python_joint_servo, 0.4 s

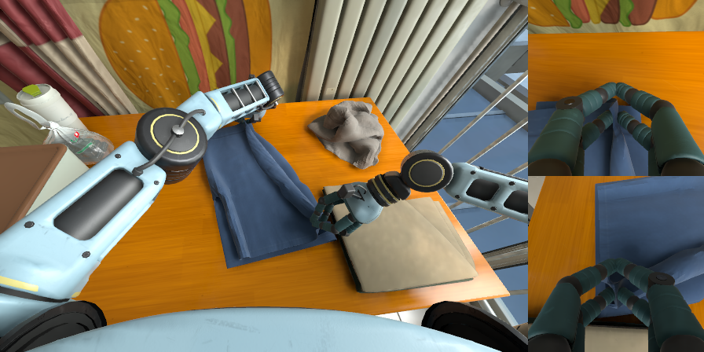R joints 77 83 -92 137 112 -55 30, 301 -135 69, -12 64 -76, 98 19 0, 0, tips 19 -5 131, 19 5 132, -19 7 129, -19 -7 129. L joints 89 -15 -125 24 -98 66 -29, 702 69 52, 52 35 -78, 27 -93 -24, 0, tips 19 5 131, 19 -5 132, -19 -8 130, -19 8 129. Torso joints 570. Base. Head 0 55. Camera 125 -2 509, 57 0 -82, 0 -100 0
right.servo_j([1.338, 1.442, -1.611, 2.385, 1.956, -0.961, 0.528])
right.gripper.move(0.000)
right.move_thumb(0.019, -0.005, 0.131)
right.move_index(0.019, 0.005, 0.132)
right.move_middle(-0.019, 0.007, 0.129)
right.move_ring(-0.019, -0.007, 0.129)
left.servo_j([1.554, -0.258, -2.189, 0.425, -1.707, 1.146, -0.513])
left.gripper.move(0.000)
left.move_thumb(0.019, 0.005, 0.131)
left.move_index(0.019, -0.005, 0.132)
left.move_middle(-0.019, -0.008, 0.130)
left.move_ring(-0.019, 0.008, 0.129)
torso.move(0.570)
base.move(0.000, 0.000, 0.000)
head.move(0.001, 0.961)

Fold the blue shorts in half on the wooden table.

right.servo_j([1.288, 1.449, -1.642, 2.343, 1.966, -0.927, 0.432])
right.move_thumb(0.019, 0.019, 0.116)
right.move_index(0.019, -0.032, 0.106)
right.move_middle(-0.019, -0.022, 0.110)
right.move_ring(-0.019, 0.022, 0.110)
left.servo_j([1.414, -0.427, -2.273, 0.053, -1.626, 1.135, -0.681])
left.move_thumb(0.019, -0.019, 0.116)
left.move_index(0.019, 0.031, 0.106)
left.move_middle(-0.019, 0.023, 0.109)
left.move_ring(-0.019, -0.021, 0.111)
torso.move(0.569)
head.move(-0.002, 0.960)
